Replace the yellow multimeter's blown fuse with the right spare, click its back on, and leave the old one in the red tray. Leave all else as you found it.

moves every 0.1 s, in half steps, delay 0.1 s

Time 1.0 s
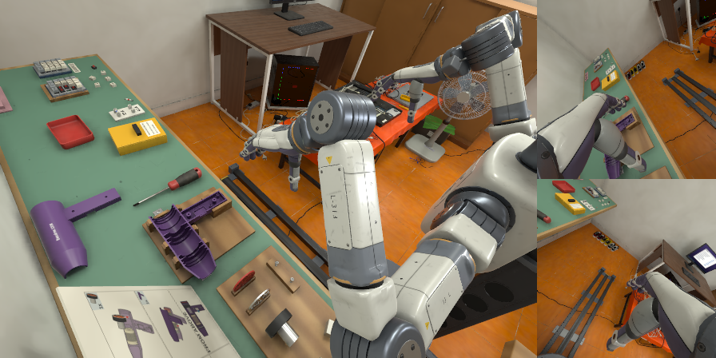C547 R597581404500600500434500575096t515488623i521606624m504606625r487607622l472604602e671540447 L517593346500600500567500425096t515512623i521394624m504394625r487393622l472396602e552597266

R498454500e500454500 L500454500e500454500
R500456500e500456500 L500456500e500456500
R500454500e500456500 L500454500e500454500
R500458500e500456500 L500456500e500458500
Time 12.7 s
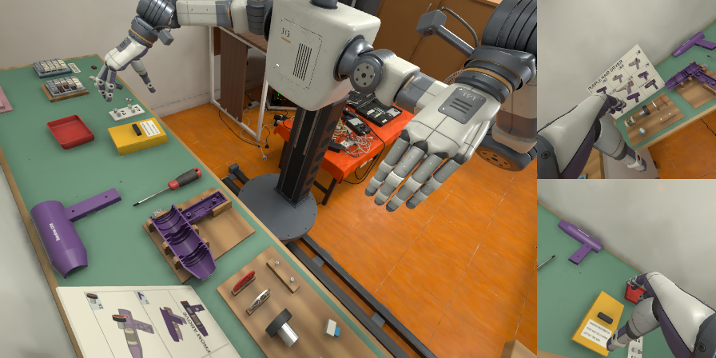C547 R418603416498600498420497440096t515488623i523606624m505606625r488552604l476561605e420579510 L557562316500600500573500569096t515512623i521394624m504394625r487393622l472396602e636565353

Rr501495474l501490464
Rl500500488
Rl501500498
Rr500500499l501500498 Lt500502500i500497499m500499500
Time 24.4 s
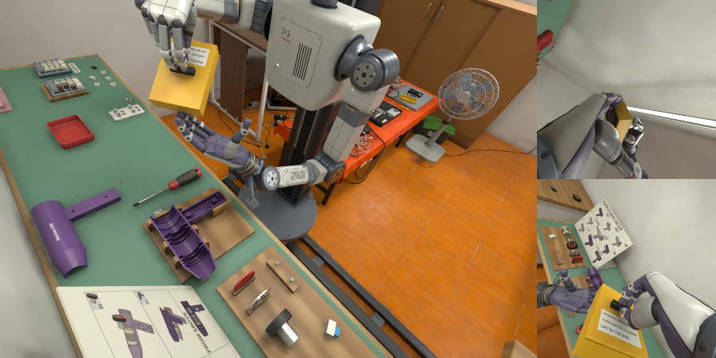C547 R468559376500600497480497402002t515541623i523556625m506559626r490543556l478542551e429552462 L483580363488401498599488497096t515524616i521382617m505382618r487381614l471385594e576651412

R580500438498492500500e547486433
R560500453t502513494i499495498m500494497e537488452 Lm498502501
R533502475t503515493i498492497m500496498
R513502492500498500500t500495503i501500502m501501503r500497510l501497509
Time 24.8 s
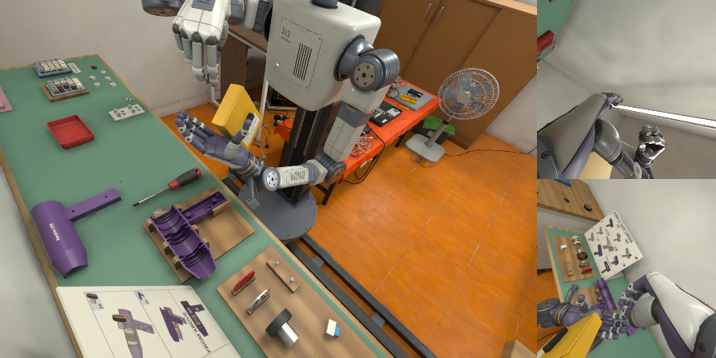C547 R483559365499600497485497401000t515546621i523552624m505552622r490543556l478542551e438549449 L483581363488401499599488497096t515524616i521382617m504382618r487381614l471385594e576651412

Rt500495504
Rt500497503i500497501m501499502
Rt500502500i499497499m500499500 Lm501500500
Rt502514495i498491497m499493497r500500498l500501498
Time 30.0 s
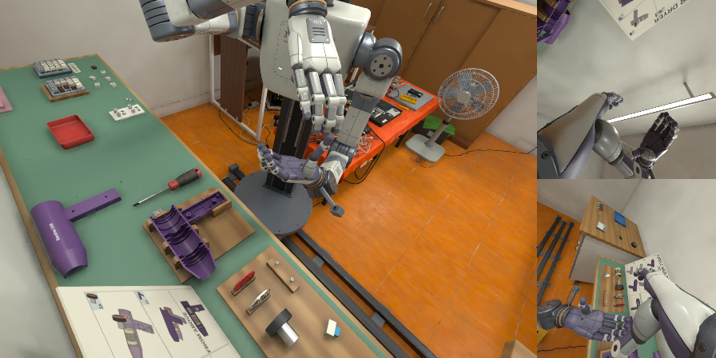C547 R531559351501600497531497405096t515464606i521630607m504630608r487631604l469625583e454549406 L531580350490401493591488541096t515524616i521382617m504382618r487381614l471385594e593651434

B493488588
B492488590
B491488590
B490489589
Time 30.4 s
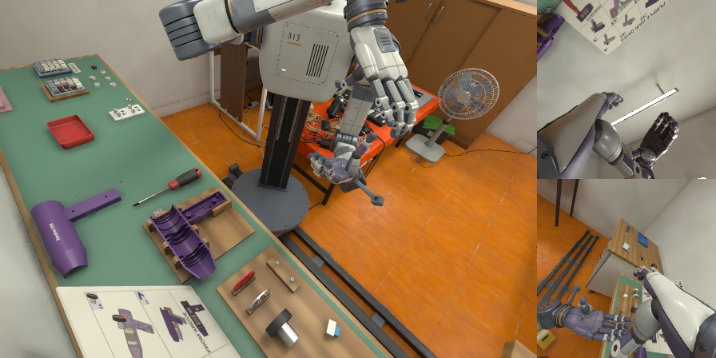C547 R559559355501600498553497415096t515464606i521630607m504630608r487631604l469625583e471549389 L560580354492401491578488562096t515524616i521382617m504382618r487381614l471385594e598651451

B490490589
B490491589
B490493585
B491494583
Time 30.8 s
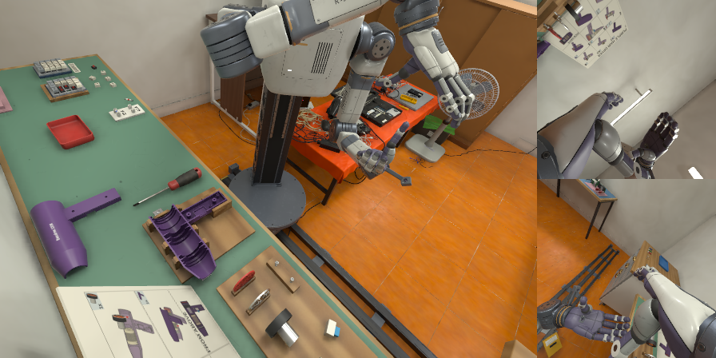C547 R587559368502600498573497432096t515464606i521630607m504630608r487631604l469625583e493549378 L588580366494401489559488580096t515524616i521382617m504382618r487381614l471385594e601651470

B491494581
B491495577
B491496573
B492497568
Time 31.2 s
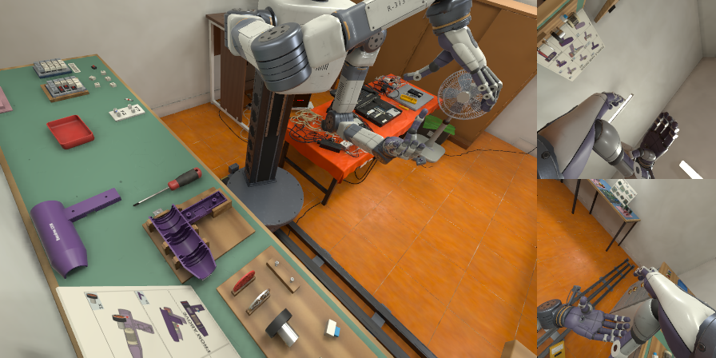C547 R610559385502600499587497450096t515464606i521630607m504630608r487631604l469625583e517549374 L611580384497401488539488591096t515524616i521382617m504382618r487381614l471385594e600651488

B493498563
B494499558
B495499552
B496499546
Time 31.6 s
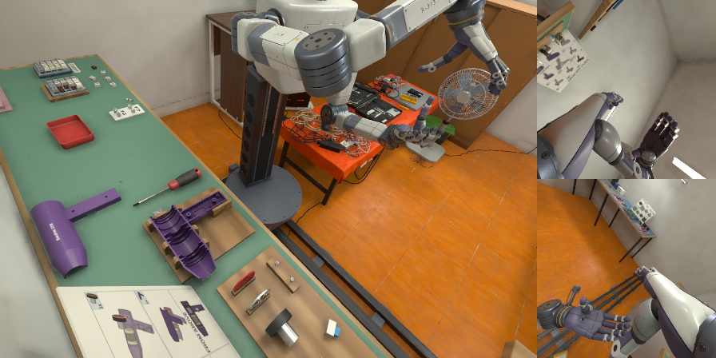C547 R626559402502600499594497467096t515464606i521630607m504630608r487631604l469625583e536549374 L628580402499401488522488597096t515524616i521382617m504382618r487381614l471385594e597651502

B496499539
B497500532
B498500525
B499500518
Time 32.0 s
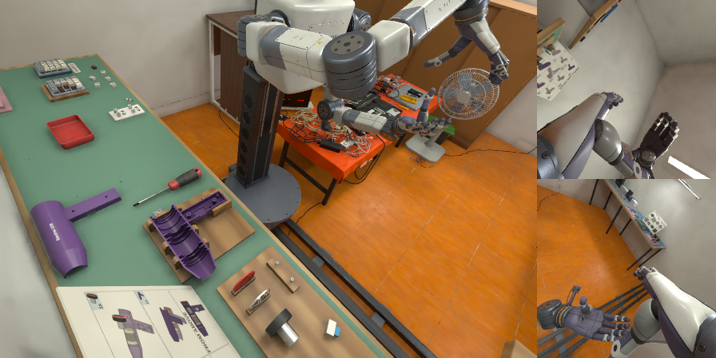C547 R634559414503600499597497478096t515464606i521630607m504630608r487631604l469625583e549549376 L636580413501401488512488599096t515524616i521382617m504382618r487381614l471385594e594651510

B499500511
hold
hold
hold
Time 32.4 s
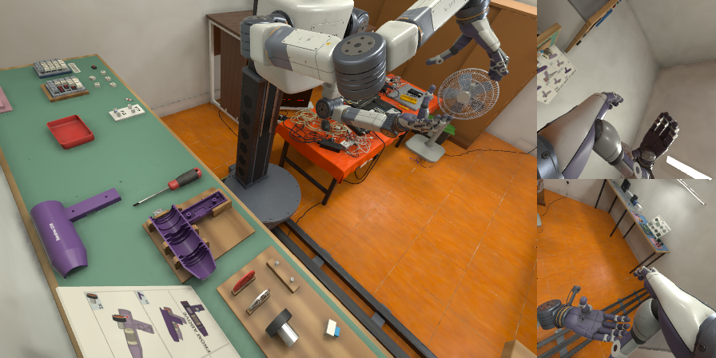C547 R638559419503600499598497482096t515464606i521630607m504630608r487631604l469625583e553549377 L639580418501401488507488599096t515524616i521382617m504382618r487381614l471385594e593651513

hold
hold
hold
R493502479502504500500t500506506i500490508m500491508r500489508l503492509
R487506451502508498500t500510509i500492507m500493506r500493506l502495506
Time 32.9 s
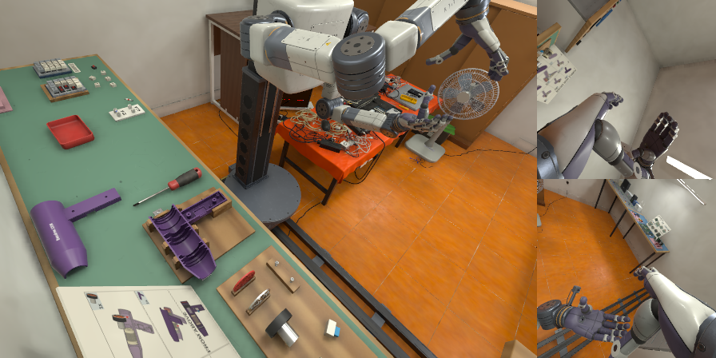C547 R637559419503600499598497482096t515464606i521630607m504630608r487631605l469625583e553549377 L639580418501401488507488599096t515524616i521382617m504382618r487381614l471385594e593651513

R478512418504512497500t500509507i500496503m500498501
R471514399504514497500t500499499i500497502m500496503r500496503l501496504
R467516388506516497500t500499500i500496504m500495504r500495503
R467516386505516495500i500496503m500495504r500496503
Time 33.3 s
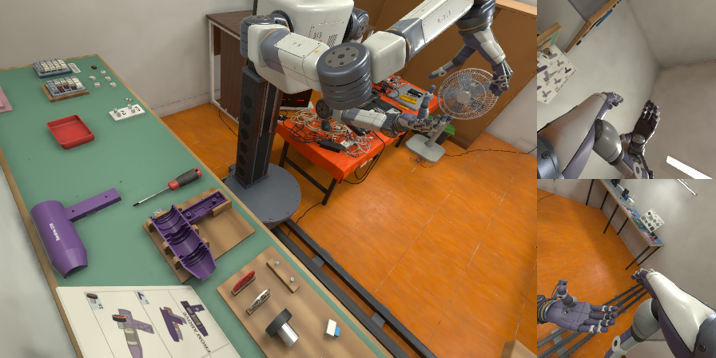C547 R633561403504600501596496474096t515471612i521622613m504623614r487622612l471618591e546552371 L639580418501401488507488599096t515524616i521382617m504382618r487381614l471385594e593651513

R469516385505516495500t500502502i500497502m500497502
R470516391506516497500t500503502
R475512409504514497500t500504502e453512481
R480510434502510498500t500516507i500490504m500495502
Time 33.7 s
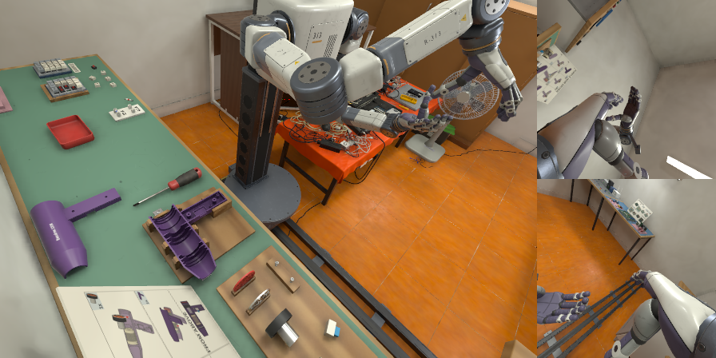C547 R628565382507600505593495464096t515473615i521618616m504619618r487620614l472616593e534558365 L639580418501401488507488599096t515524616i521382617m504382618r487381614l471385594e593651513

R491504465t500501500i500500501m500501500
R496502486500502500500t500498499i500502499m500501499
Ri500505498
R500500500m500501500
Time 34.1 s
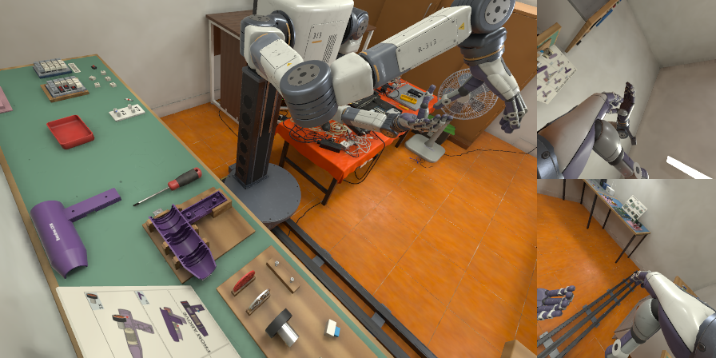C547 R626565375508600505592494461096t515477616i521617617m504619618r487619614l472616593e529560363 L639580418501401488507488599096t515524616i521382617m504382618r487381614l471385594e593651513

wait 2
R502504502
R506510501502500498500
R512518498504500497500
R516526496505500495500e508532501
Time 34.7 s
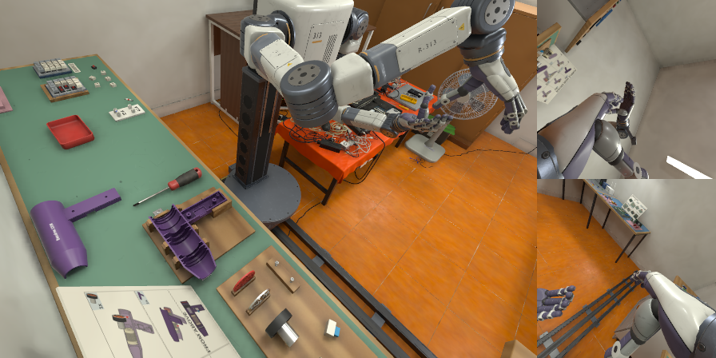C547 R626566375509599505592494461096t515475616i521618617m504619618r487619614l472616593e529560363 L639580418501401488507488599096t515524616i521382617m504382618r487381614l471385594e593651513

R518534497507500493500e510544501
R522542497509502491500e508556503
R524548497511502490500e505558503
R526556496512502488500e507568507
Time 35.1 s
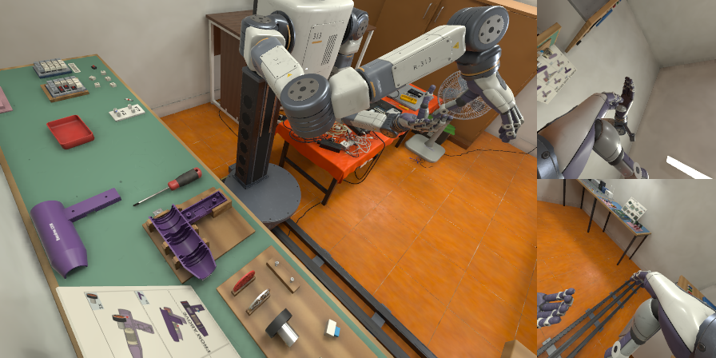C547 R630572375513599510591492460096t515475616i521618617m504619618r487619614l472616593e531567363 L639580418501401488507488599096t515524616i521382617m504382618r487381614l471385594e593651513

R527566494512504488500e503576510
R527572492514506486500e502584514
R525578492514506486500e499590518
R521586491516508486500e496598525
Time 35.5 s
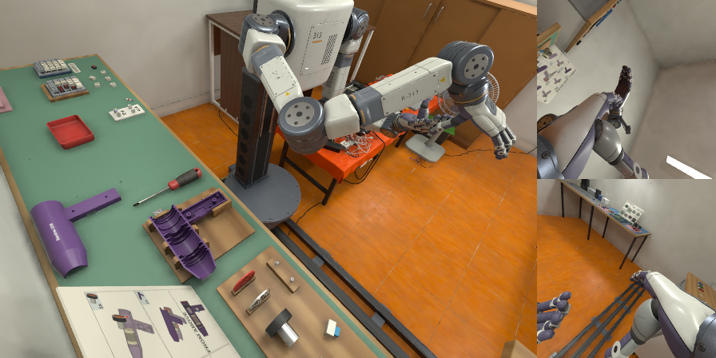C547 R635584374521596518589489457096t515475616i521618617m504619618r487619614l472616593e531581365 L639580418501401488507488599096t515524616i521382617m504382618r487381614l471385594e593651513

R519594489516510486500e492600531
R514600488518514485500e485606539
R506606487518516485500e480606545
R498614486518518487500e474608554
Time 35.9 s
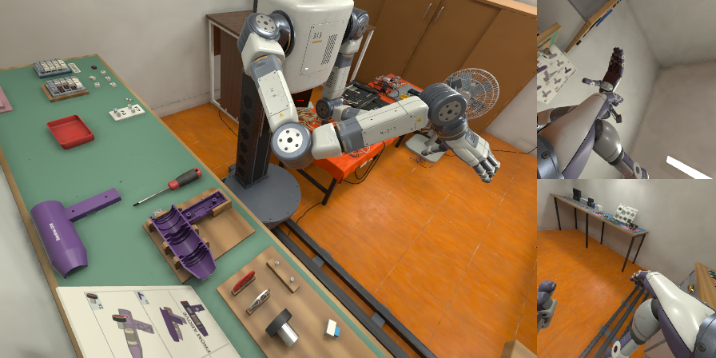C547 R639601373531591526585486450096t515475616i521618617m504619618r487619614l472616593e530600371 L639580418501401488507488599096t515524616i521382617m504382618r487381614l471385594e593651513

R489620483516520488500e468604561
R482626484515524490500e461602568
R472632486515526492500e456598575
R460636488513526494500e451592582
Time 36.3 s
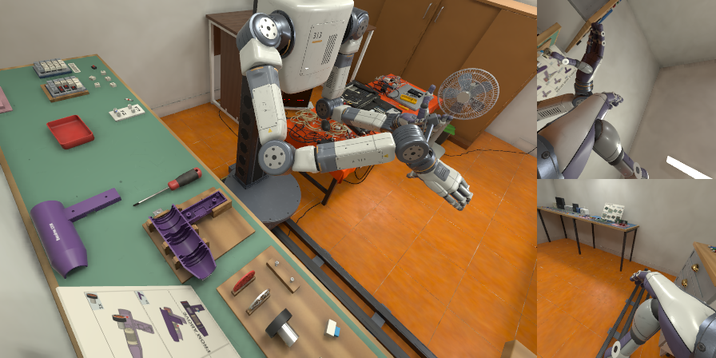C547 R638623370542585532577485438096t515475616i521618617m504619618r487619614l472616593e524620382 L639580418501401488507488599096t515524616i521382617m504382618r487381614l471385594e593651513

R448640489512526496500e446584589
R436644493510528499500e443578593
R427644497508528501500e439568596
R415644500508528503500e437558598
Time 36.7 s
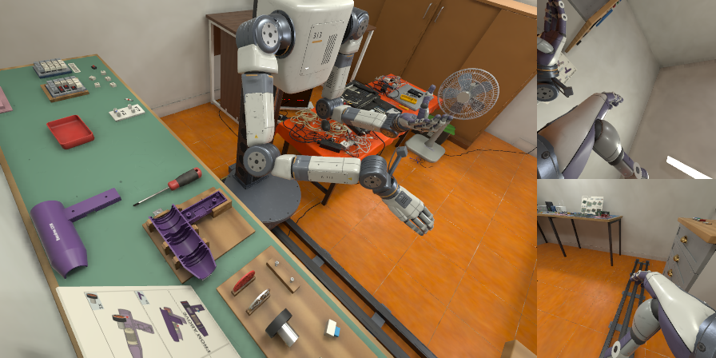C547 R629650367550581531564489424096t515475616i521618617m504619618r487619614l472616593e514637398 L639580418501401488507488599096t515524616i521382617m504382618r487381614l471385594e593651513

R406640506507528507500e435548598
R397636511503526510500e435538598
R394628520502524512500e437530596
R388622524502522512500e439520596
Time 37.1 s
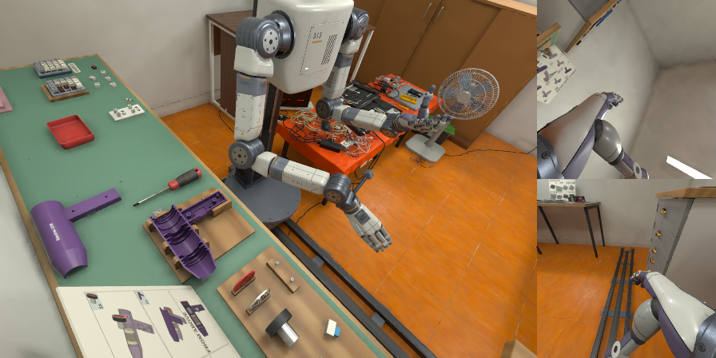C547 R612677368553581525549495413096t515475616i521618617m504619618r487619614l472616593e502647416 L639580418501401488507488599096t515524616i521382617m504382618r487381614l471385594e593651513

R387610527502520514500e442512589
R387600529500518514500
R389592532500516516500
R396578533498514514500
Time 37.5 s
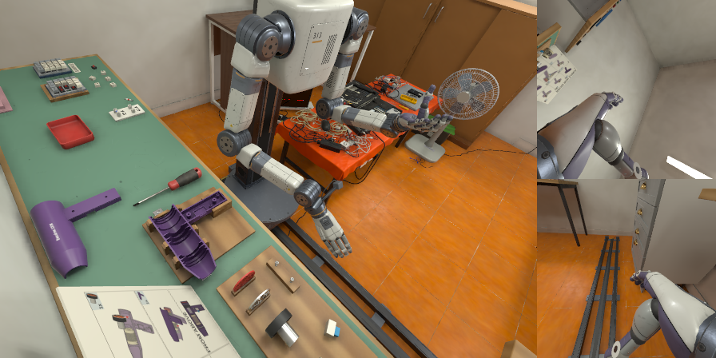C547 R590699372549585519537499407096t515475616i521618617m504619618r487619614l472616593e490650434 L639580418501401488507488599096t515524616i521382617m504382618r487381614l471385594e593651513

R402568532498512514500
R412556531498510512500
R425546527500508512500
R435538524499506510500
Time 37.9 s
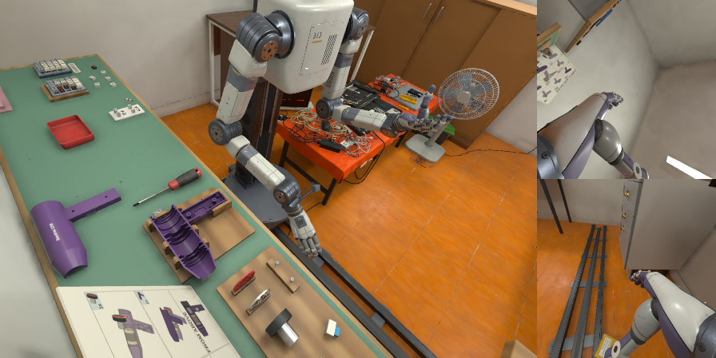C547 R571713378542590514529501404096t515475616i521618617m504619618r487619614l472616593e481648446 L639580418501401488507488599096t515524616i521382617m504382618r487381614l471385594e593651513

R450528519499504508500
R464520515499504506500
R481512509501502504500
R492504503
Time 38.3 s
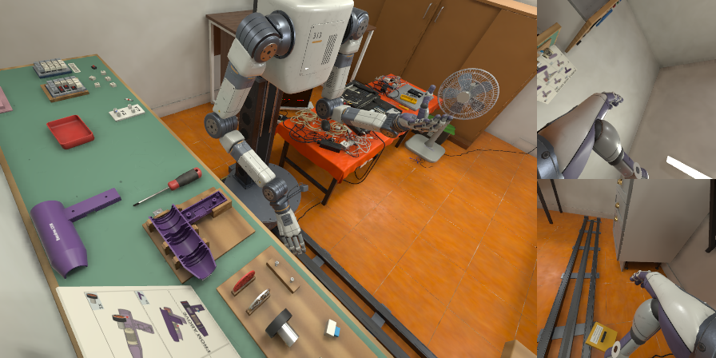C547 R560719382538592512526502403096t515475616i521618617m504619618r487619614l472616593e477647452 L639580418501401488507488599096t515524616i521382617m504382618r487381614l471385594e593651513

hold
hold
hold
R500502500 L500502500
R500506500e505506505 L500506500
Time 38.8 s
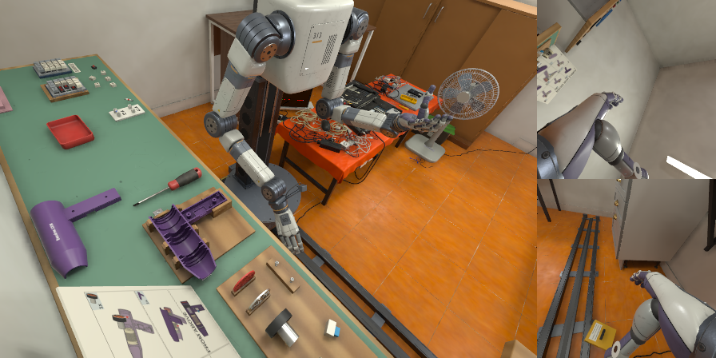C547 R559719383537592513526503403096t515475616i521618617m504619618r487619614l472616593e476647452 L639580418501401488507488599096t515524616i521382617m504382618r487381614l471385594e593651513

R500514500e505514505 L500514500e500514500
R500520500e503522504 L500520500e502522500
R500528500e498528500 L500528500e502530500
R500534500e498536500 L500534500e502536500
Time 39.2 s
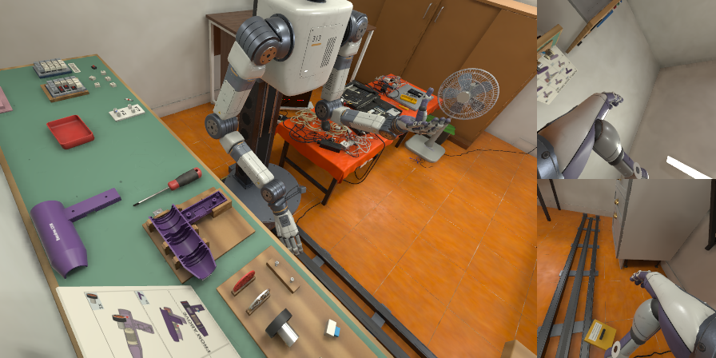C547 R559722383537592512526503403096t515475616i521618617m504619618r487619614l472616593e477649453 L639583418501401488507488599096t515524616i521382617m504382618r487381614l471385594e593653513

R500542500e500544500 L500542500e500544500
R500548500e500548500 L500548500e500546500
R500554500e502548500 L500554500e496548501
R500558500e504548497 L500558500e494548501
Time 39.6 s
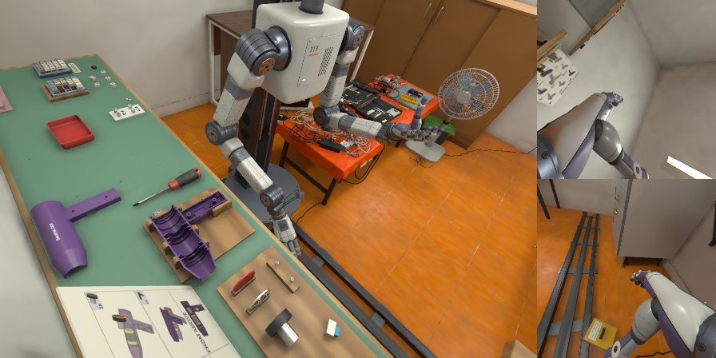C547 R559731383537592513526503403096t515475616i521618617m504619618r487619614l472616593e477656453 L639592418501401488507488599096t515524616i521382617m504382618r487381614l471385594e593661513

R500554500e504548499 L500554500e496546499
R500550500e500548500 L500550500e500548500
R500548500e500548500 L500548500e500548500
R500546500e500546500 L500546500e500546500
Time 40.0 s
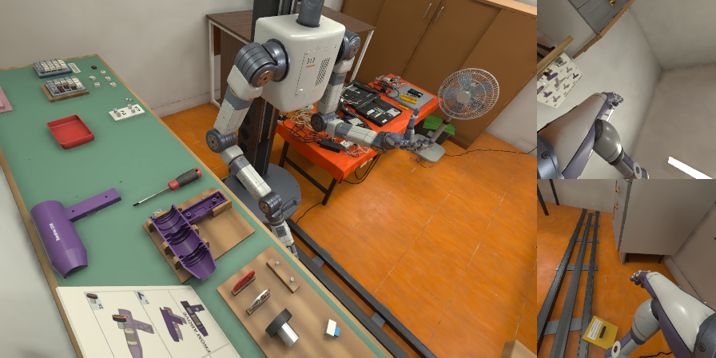C547 R559741382537592513526503403096t515475616i521618617m504619618r487619614l472616593e478666453 L639602418501401488507488599096t515524616i521382617m504382618r487381614l471385594e592670513

R500544500e500546500 L500544500e500546500
R500544500e500546500 L500546500e502546500
R500546500e500546500 L500546500e500546500
R500548500e500546500 L500546500e500546500
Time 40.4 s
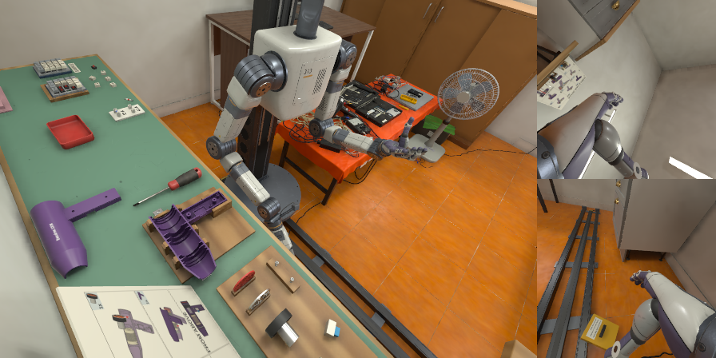C547 R559750382537592513526503403096t515475616i521618617m504619618r487619614l472616593e477675453 L639611418501401488507488599096t515524616i521382617m504382618r487381614l471385594e592679513

R500544500e500546500 L500544500e500546498
R500546500e500546500 L500546500e500546500
R500546500e500546500 L500548500e500546500
R500546500e500546500 L500546500e500546500
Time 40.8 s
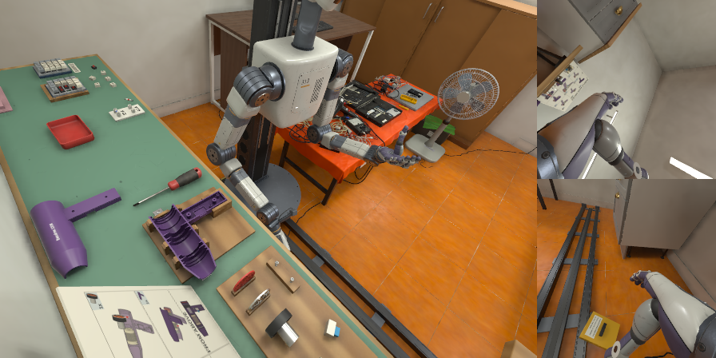C547 R559759383537592513526503403096t515475616i521618617m504619618r487619614l472616593e477684453 L639620418501401488507488599096t515524616i521382617m504382618r487381614l471385594e592688513

R500544500e500546500 L500544498e502546500
R500544500e500546500 L500544500e502546500
R500546500e500546500 L500544500e502546500
R500550500e500548500 L500550500e498546500
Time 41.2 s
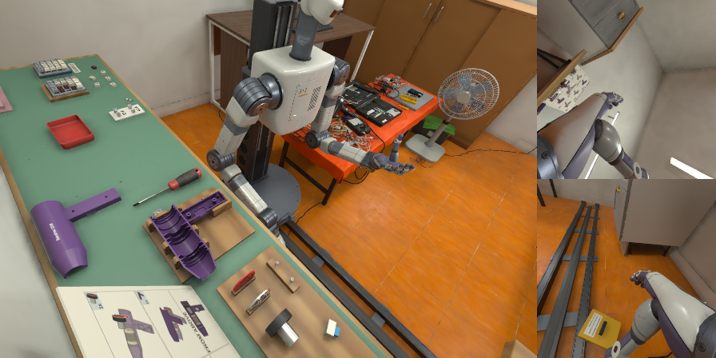C547 R559768382537592513526503403096t515475616i521618617m504619618r487619614l472616593e477692453 L639629418501401488507488599096t515524616i521382617m504382618r487381614l471385594e592696513

R500548500e500546500 L500548500e500546500
R500546500e500546500 L500548500e500546500
R500544500e500546500 L500544500e500546500
R500544500e500546500 L500542500e500546498
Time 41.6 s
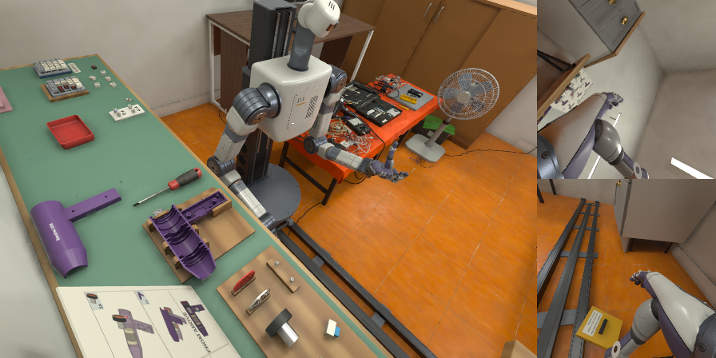C547 R559777382537592513526503403096t515475616i521618617m504619618r487619614l472616593e478701453 L639638418501401488507488599096t515524616i521382617m504382618r487381614l471385594e592705513

R500548500e500546500 L500546500e500546498
R500546500e500546500 L500546500e500546500
R500544500e500546500 L500546500e502546500
R500544500e500546500 L500546500e502546500
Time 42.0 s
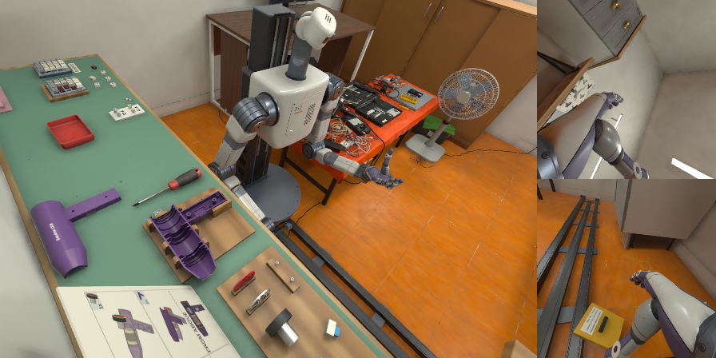C547 R559785382537592513526503403096t515475616i521618617m504619618r487619614l472616593e478710453 L639646418501401488507488599096t515524616i521382617m504382618r487381614l471385594e592714513

R500548500e500546500 L500548500e500546500
R500546500e500546500 L500544500e500546500
R500544500e500546500 L500544500e500546500
R500546500e500546500 L500546500e500546500
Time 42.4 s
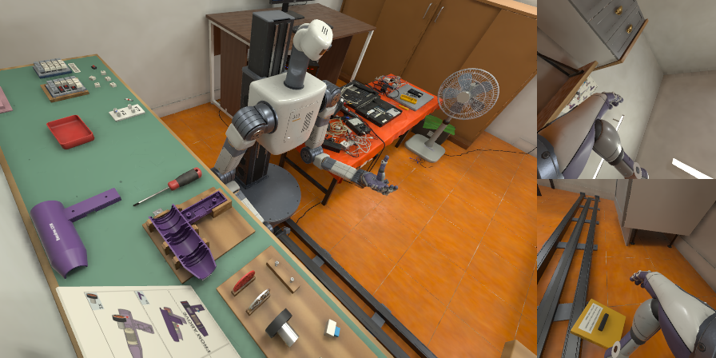C547 R559794382537592513526503403096t515475616i521618617m504619618r487619614l472616593e477719453 L639655418501401488507488599096t515524616i521382617m504382618r487381614l471385594e592723513

R500546500e500546500 L500546500e500546500
R500546500e500546500 L500548500e500546500
R500544500e500546500 L500546500e500546500
R500548500e500546500 L500546500e500546500
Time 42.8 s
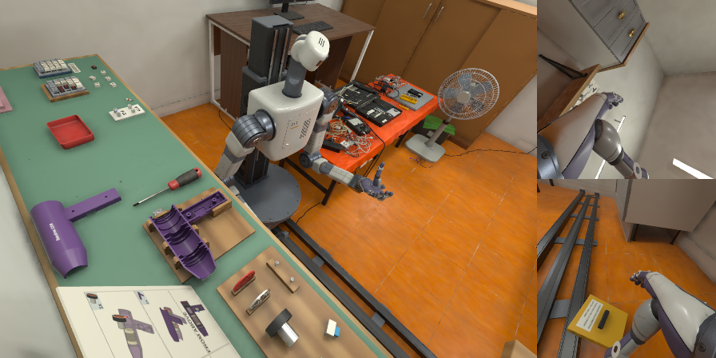C547 R559803383537592513526503403096t515475616i521618617m504619618r487619614l472616593e477728453 L639664418501401488507488599096t515524616i521382617m504382618r487381614l471385594e592732513

R500546500e500546500 L500544500e500546500
R500546500e500546500 L500544500e500546500
R500544500e500546502 L500544500e502546500
R500540500e498546502 L500540500e502546500
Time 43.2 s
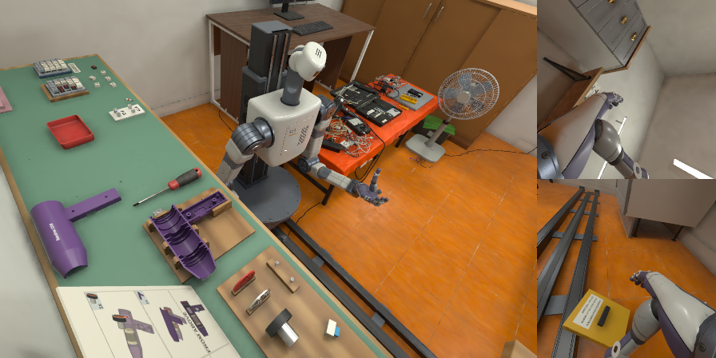C547 R559812383537592513526503403096t515475616i521618617m504619618r487619614l472616593e477737453 L639673418501401488507488599096t515524616i521382617m504382618r487381614l471385594e592741513

R500534500e496546503 L500536500e506546499
R500526500e496536503 L500528500e506538499
R500520500e498524500 L500520500e504524499
R500514500e500512500 L500512500e500512500
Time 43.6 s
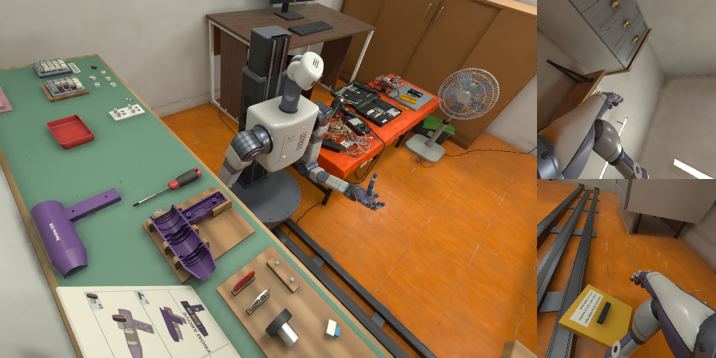C547 R559818382537592512526503403096t515475616i521618617m504619618r487619614l472616593e477745453 L639679418501401488507488599096t515524616i521382617m504382618r487381614l471385594e593749513

Re500504500
hold
hold
R505522503504502501500e504502487
R509542507508504501500e506506475
